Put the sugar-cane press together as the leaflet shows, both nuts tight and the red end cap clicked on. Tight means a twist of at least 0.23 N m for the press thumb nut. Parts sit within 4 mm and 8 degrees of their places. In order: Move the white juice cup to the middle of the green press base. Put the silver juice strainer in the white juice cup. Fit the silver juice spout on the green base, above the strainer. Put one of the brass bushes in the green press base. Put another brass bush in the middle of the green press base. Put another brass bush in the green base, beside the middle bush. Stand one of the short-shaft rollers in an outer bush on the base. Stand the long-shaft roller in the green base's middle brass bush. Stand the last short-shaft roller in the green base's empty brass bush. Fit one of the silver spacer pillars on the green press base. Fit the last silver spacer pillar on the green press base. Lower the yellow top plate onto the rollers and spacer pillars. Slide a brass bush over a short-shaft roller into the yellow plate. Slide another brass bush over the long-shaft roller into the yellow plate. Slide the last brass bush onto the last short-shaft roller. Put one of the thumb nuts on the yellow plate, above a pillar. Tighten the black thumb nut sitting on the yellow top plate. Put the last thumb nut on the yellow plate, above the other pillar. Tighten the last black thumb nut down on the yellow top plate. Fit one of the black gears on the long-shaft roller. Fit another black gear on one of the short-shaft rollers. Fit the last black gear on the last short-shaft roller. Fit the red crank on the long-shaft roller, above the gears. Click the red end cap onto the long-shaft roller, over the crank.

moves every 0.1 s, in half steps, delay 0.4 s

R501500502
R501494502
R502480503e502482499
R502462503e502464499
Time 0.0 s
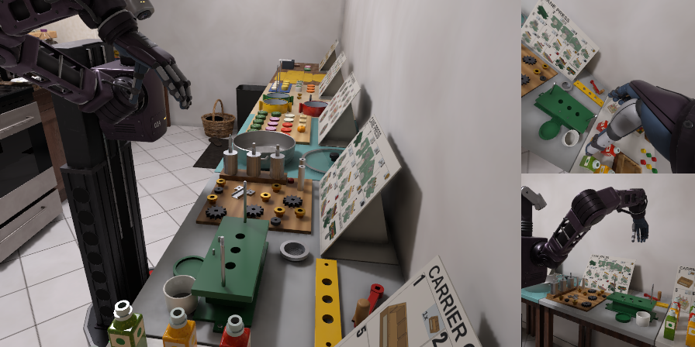C525 R457539412500600500599500485081t513490603i518589604m503590605r489590602l476588586e375517436

R502450503e502454499
R501448502e503454498
R501450502e502456499
R501460502e499460498
R502478503e496470497
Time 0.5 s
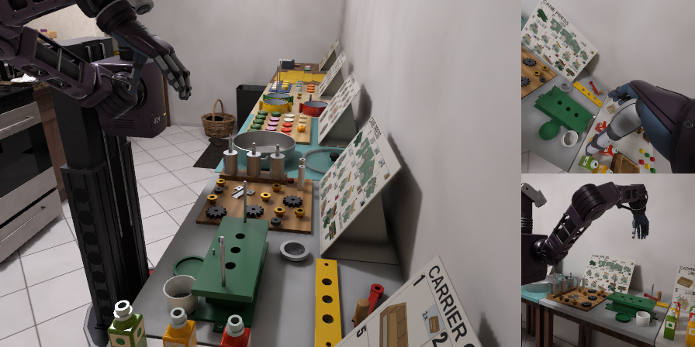C525 R457534412500600500599500485081t513490603i518589604m503590605r489590602l476588586e375513437

hold
hold
hold
hold
hold
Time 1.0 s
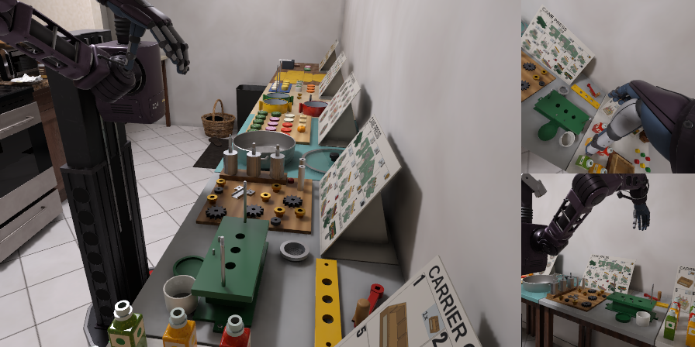C525 R457524412500600500599500486081t513490603i518589604m503590605r489590602l476588586e375502436

B498504494
R501498502 B494514481
B488527463
B484538448
B482545440
B482545440
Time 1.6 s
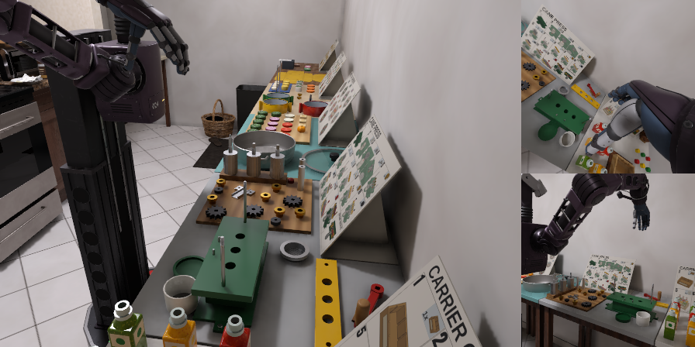C525 R455525412500600501599500484081t513490603i518589604m503590605r489590602l476588586e372502440

B483539447
B487530459
B493517477
hold
hold
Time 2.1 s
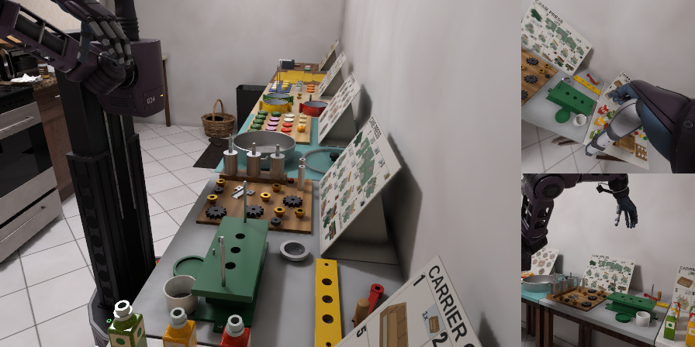C525 R427524425500600500594499467081t513490603i518589604m503590605r489590602l476588586e352501464

hold
hold
hold
hold
hold
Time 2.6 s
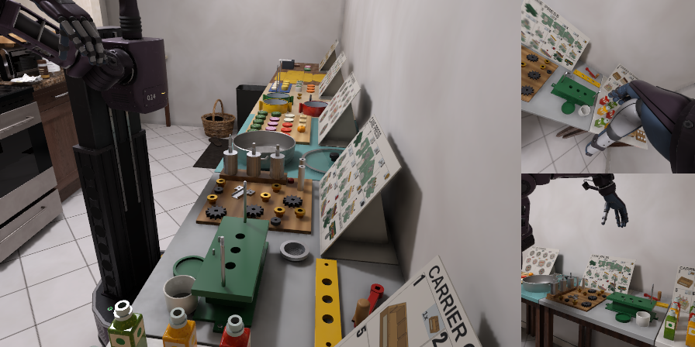C525 R417525430500600500591500460081t513490603i518589604m503590605r489590602l476588586e345502475

hold
hold
hold
hold
R499504498502502499500
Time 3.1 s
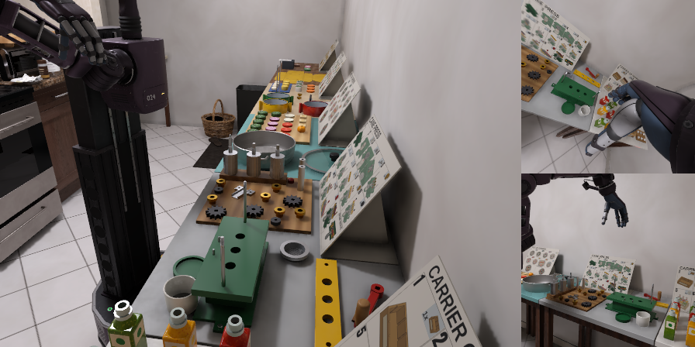C525 R417524431500600500591500460081t513490603i518589604m503590605r489590602l476588586e344502476

R493514488505508497500
R486530471510516497500e491526484
R478548457515524494500e490542474
R475570448521532493500e488556466
R476590440527538494500e490566462
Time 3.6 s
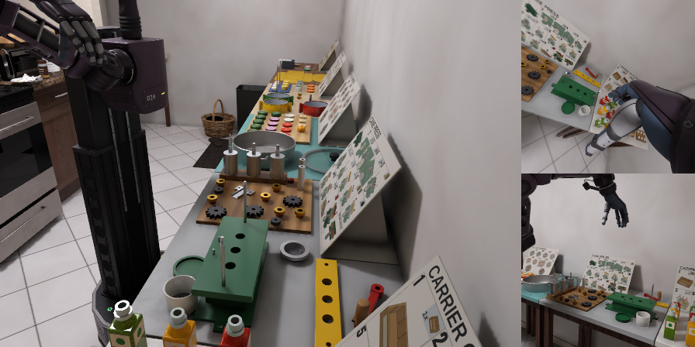C525 R417525430501600501591500459081t513490603i518589604m503590605r489590602l476588586e344502476

R482612439530542497500e498576455
R494632441531544498500e506586450
R512646447531544503500e519590448
R529656458532544507500e532588447
R549658468527540512500e549590445
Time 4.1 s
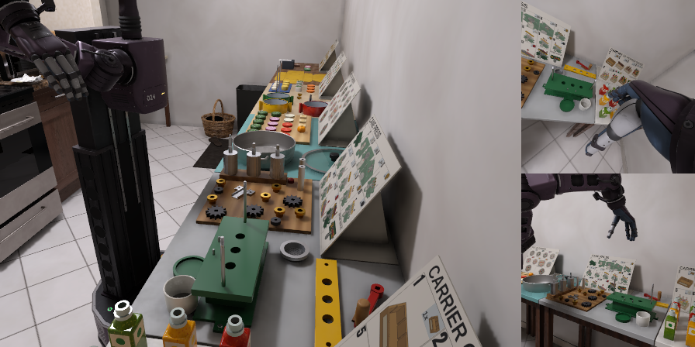C525 R411539419508598516579503439081t513490603i518589604m503590605r489590602l476588586e342513469

R567652481521536516500e565580445
R582638491514532520500e579564449
R591622495506528522500
R594598495495524524500e596544462
R594574495485520522500
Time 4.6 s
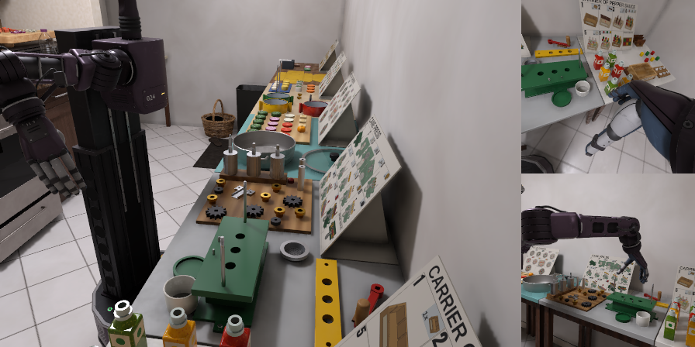C525 R415577407516591539550527418081t513490603i518589604m503590605r489590602l476588586e348536456

R592548492477516520500e595526476
R583524485472512516500
R576500480467510511500
R564488480466508510500e569484493
R554478478466508505500
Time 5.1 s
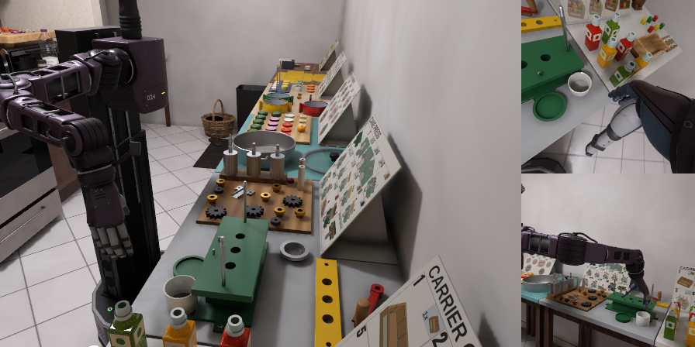C525 R440608404507593537522534409081t513490603i518589604m503590605r489590602l476588586e376551444

R544470480470506503500
R531476485478504501500
R519482489485502502500
R510490497491500500500
hold
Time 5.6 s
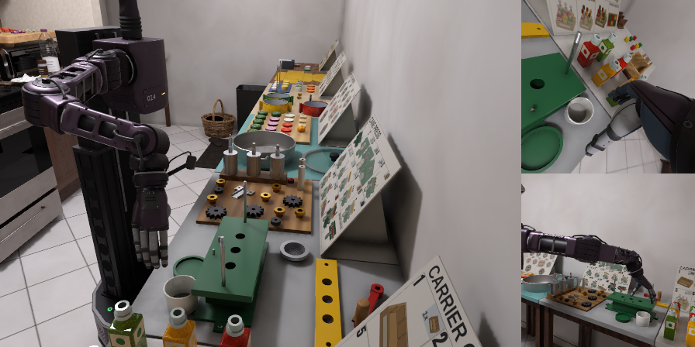C525 R457607398500600509512509401081t513490603i518589604m503590605r489590602l476588586e393550443

hold
hold
hold
hold
R498498505
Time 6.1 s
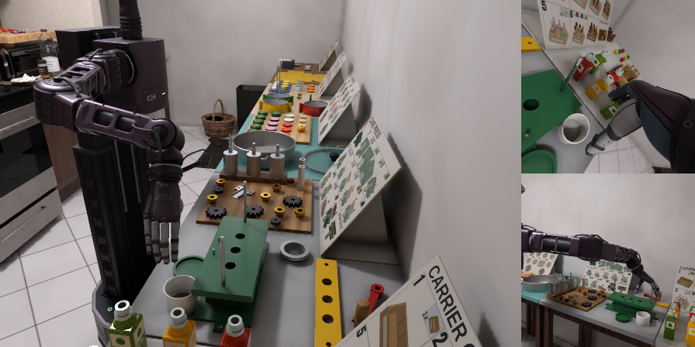C525 R461604395500600500511500401081t513490603i518589604m503590605r489590602l476588586e395549443

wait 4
Ri501500500r500493501l500499501
Rm501500500r500468497l501483506
Ri502500500m502500500r501447476l505456499
Rr502455458l506447476
Rr501477461l504465460
hold
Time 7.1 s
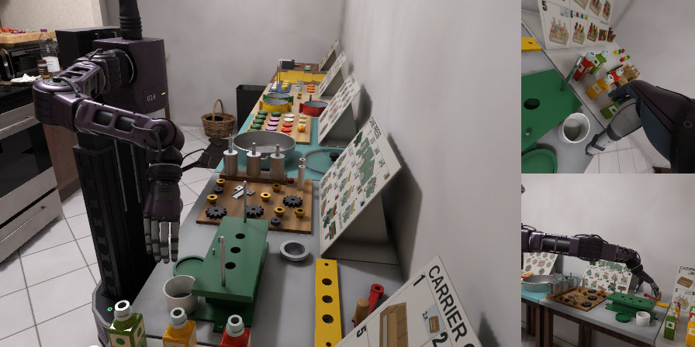C525 R461604396500600500511500401081t513490603i518589604m503590605r490589602l476588586e395549443

Rr500500491l500500485
Rr501500496l501500498
R499506503l501500498
R499522503r500500498
R499544503r500500499
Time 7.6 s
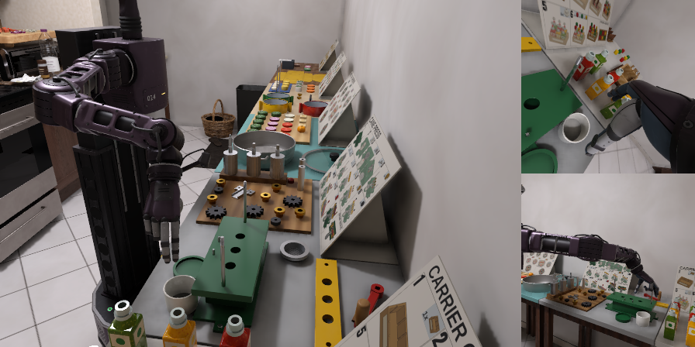C525 R461604396500600500511500401081t513489603i520589604m505590605r491534560l482532555e395549443

R499568503l500500499
R499576503
R499570503
R499554503
R499536503
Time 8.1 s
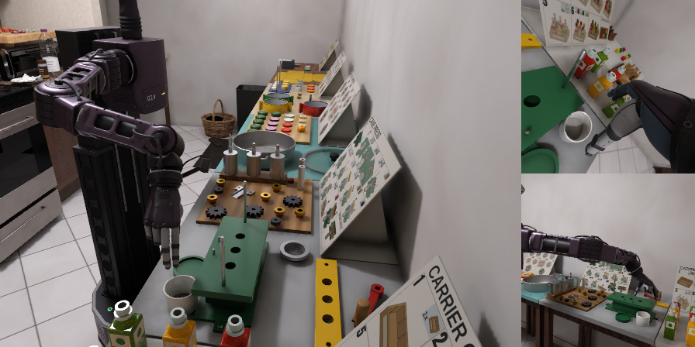C525 R461610396500600500511500401081t513489603i520589604m505590605r492534556l483533551e396553444

R498520501
R499508503
hold
hold
hold
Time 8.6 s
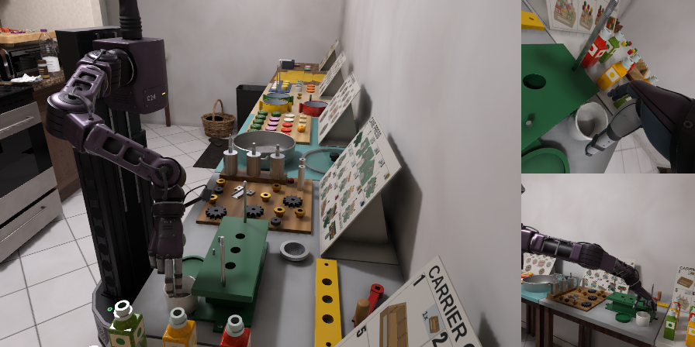C525 R461625396500600500511500401081t513489603i520589604m505590605r492534556l482533550e399558444

hold
R501508502
R504518503
R505522504502502499500
R504522503
R504520503
R502516503
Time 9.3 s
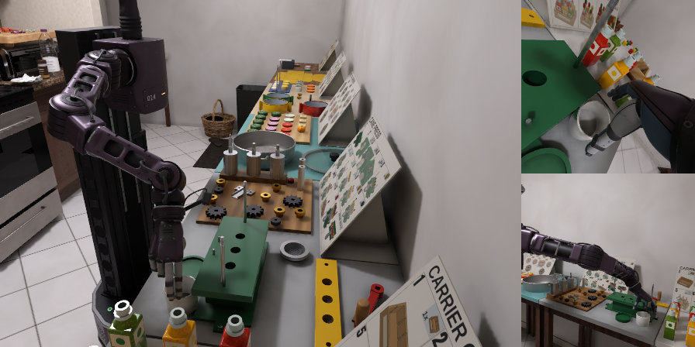C525 R461627396500600500511500401081t513489603i520589604m505590605r492534556l482533550e399558445

R501512502
R501508502t500505501i500493501m500494500
R499504503t500512501i500485501m500488500
Rt500512501m500488500
R499500503t500512500i500491500m500488500
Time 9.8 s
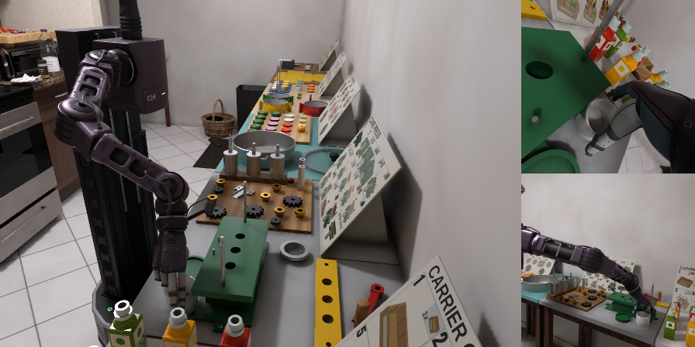C525 R462633396500600501510501401081t513489603i520589604m505590605r492534556l482533550e402561446

Rt500504501i500501500m500501500
Rt500512502i499497501m500498500r500500498l500500498
Rt501520501i499492501m500494500
Ri499490501m500492500r500500497l501500498
Rt501519499i499487500m500489499l501500498
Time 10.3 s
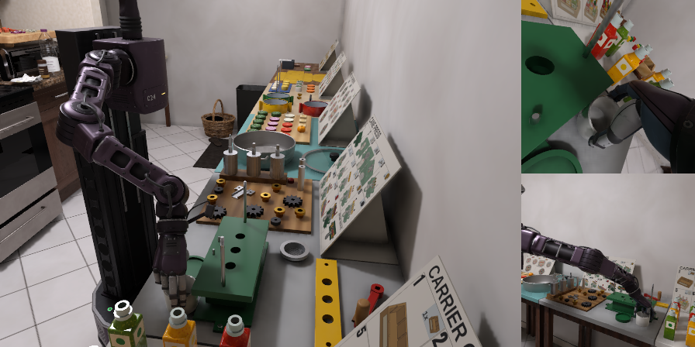C525 R462634396500600501510501401065t513499604i520576605m505577605r492534556l482533550e403562446

Rt501519499r500500498
Rm500490499r500500498l500500498
Rr500500498l500500498
hold
R499494503r500500498l500500498
R499476503e495484496
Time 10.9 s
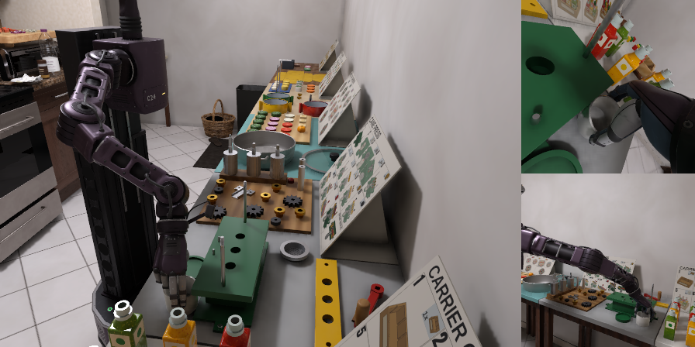C525 R462634396500600501510501401063t513502605i520577606m505577605r492534551l482533546e403562446

R499452503e487472493
R499426503r500501498l500501499e477466492
R499412507e473464492
R501422530e471468493
R501450555
R503490583i499490500r499501499l500501499
R504522601
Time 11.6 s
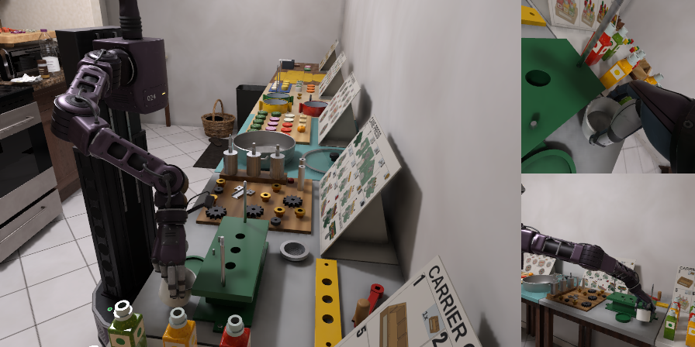C525 R462626396500600501510501401063t512502605i520576606m505577605r492534549l482533544e400558445

R503544595
R503552574
R501548547
R501536522
R500518509
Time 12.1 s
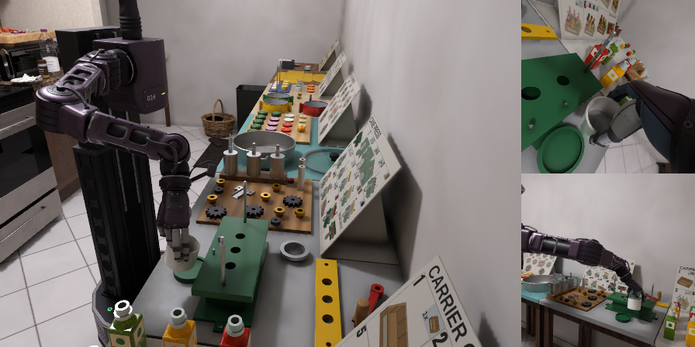C525 R463618414501600500510500401063t513502605i520576605m505577605r491535547l482535543e395555444

hold
R499498503
hold
hold
R497498504502500483500
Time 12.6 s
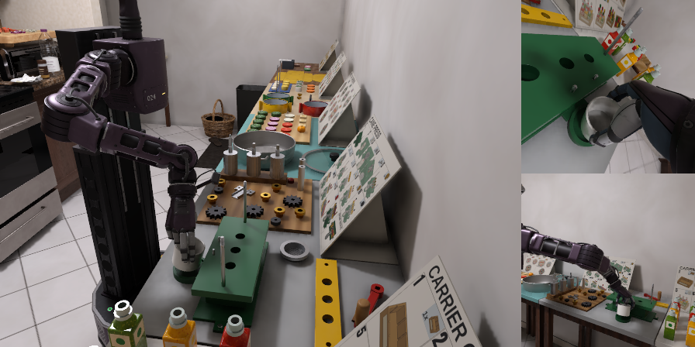C525 R463627422500600501510501401063t513502605i520576605m505577605r491535547l482535543e397558444

R495498503502500467500
R492498502501500465500
R493498504500500472500
R497498504501500486500
R499498503502500495500
hold
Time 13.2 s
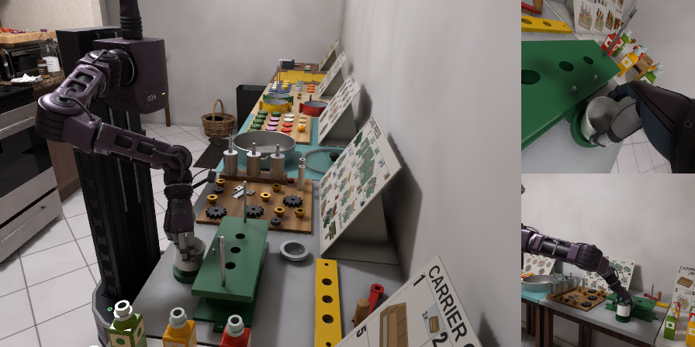C525 R463627422512599502510500401063t513502605i520576605m505577605r491535547l482535543e392558444

hold
hold
hold
hold
R501502502
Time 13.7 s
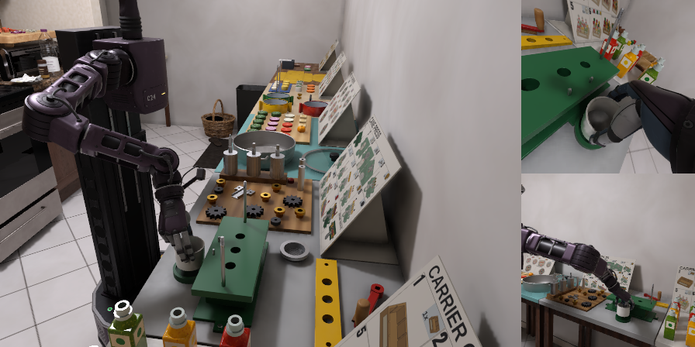C525 R463627422524597503510500401063t513502605i520576605m505577605r491535547l482535543e387558444

R501506502
R501510502497500499500e504498500
R498510501
R498510501
R499510503
R499510503
R499508503
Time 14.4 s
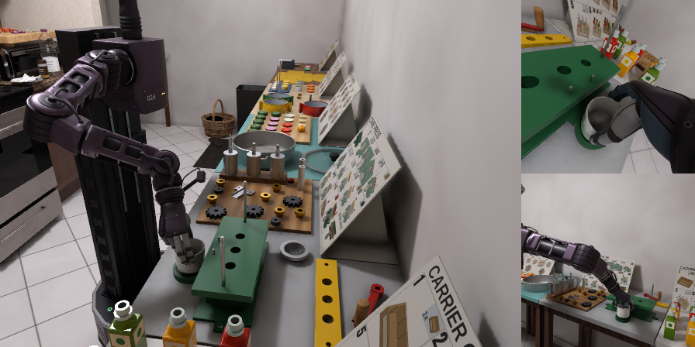C525 R463629422525597502511499401063t513502605i520576605m505577605r491535547l482535543e387558444

R501504502
R501500502
hold
R499498503
Rt501513500i499493500m500494500
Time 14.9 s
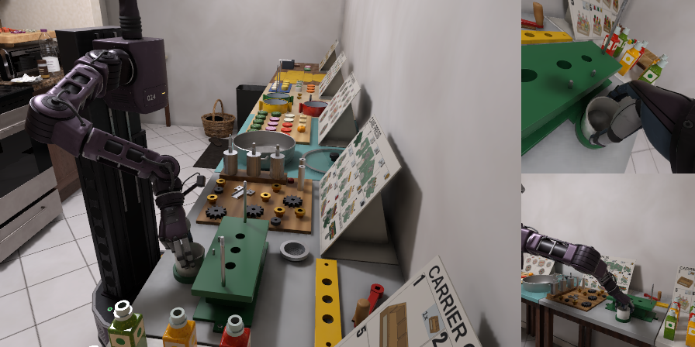C525 R463632422525597502510499401063t513502605i520576605m505577605r491535547l482535543e388559444

Rt500503500i500498500m500499500
R501496502t500498500i500502500m500502500
Rt500497500i500504500m500504500
Rt500496500i500505500m500505500
hold
Ri500503500m500503500r500498502l500498502
Rt500499500r500499505l500499504
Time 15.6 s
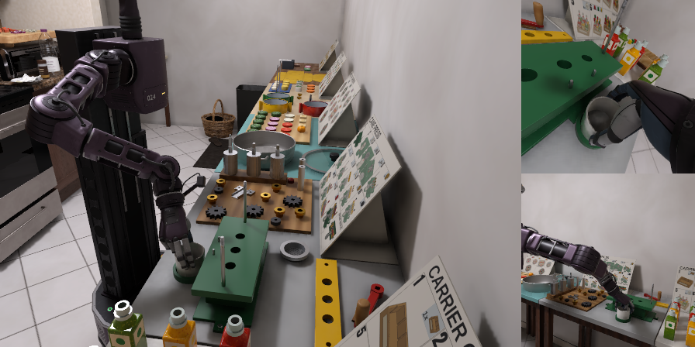C525 R463632422525597502510499401065t513500605i520577605m505578605r491535547l482535543e388559444

Rr500499504
Rt500499500r500500503l501500502
Rr500500502l500500501
R499494503l500500501
R499476503r500500502l500500501
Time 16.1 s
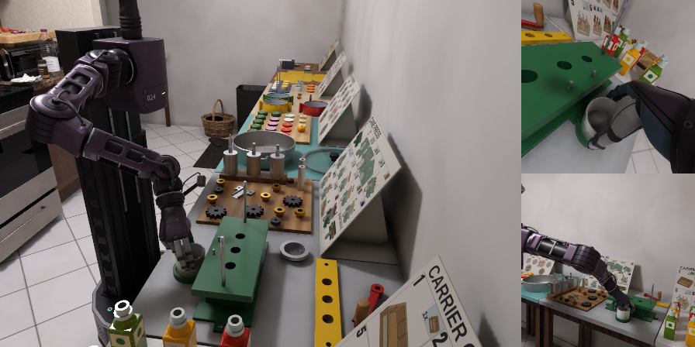C525 R463632422525597502510499401075t513496605i520584605m505584605r491534550l482533545e388559444

R503456498500498500500l500500501
R516444484501496502500r500500502l501500501
R538440474500494504500r500500502l501500501
R571436476499488507500l500500501
R600436485498482508500t500508500i500492500m500492500l500499502e577486502
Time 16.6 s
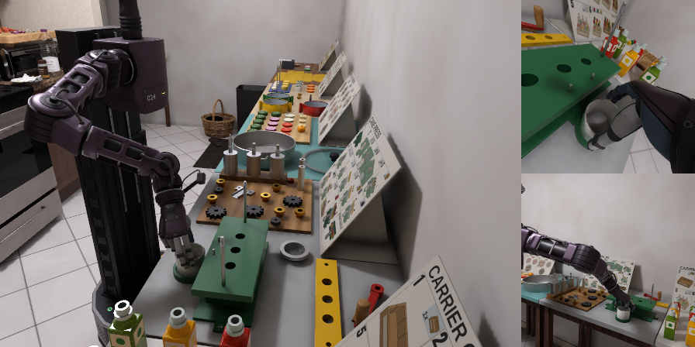C525 R463628422525597502511499401076t512495605i520584605m505584605r491534553l482533547e388558444

R615448504499478510500t500512500i500488500m500488500e597486509
R623460522497474511500t500511500i500489500m500488500e609488519
R623476539495472512500t500510500i500489500m500488500e615494529
R620494550495472512500t500511500i500488500m500488500
R614512560494472510500t500511500i500488500m500488500
